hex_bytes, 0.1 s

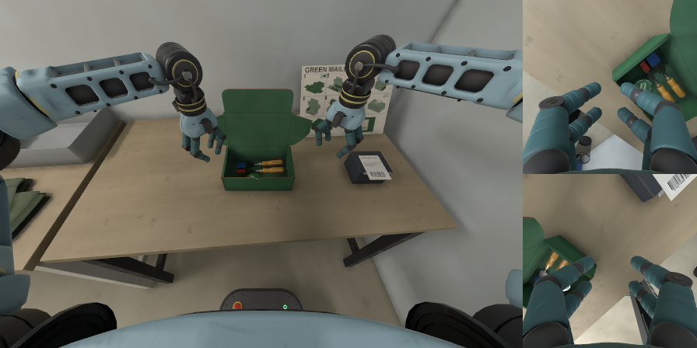R 210 349 380, 1 100 2, 69 0 -72, 44, tips 19 -27 131, 19 33 132, -19 34 131, -19 -33 132. L -153 355 359, 0 100 1, 67 -1 75, 23, tips 19 20 130, 19 -19 130, -19 -19 130, -19 18 130. Base. Head 0 52. Camera 565, 0 79 61, 100 0 0

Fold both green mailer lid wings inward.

7D67537CA80B802930B618008008008008117FA8008117FA8007EF7FA8968767BD7F87F66D9C12800800800800800800800800800800800800800800800800800
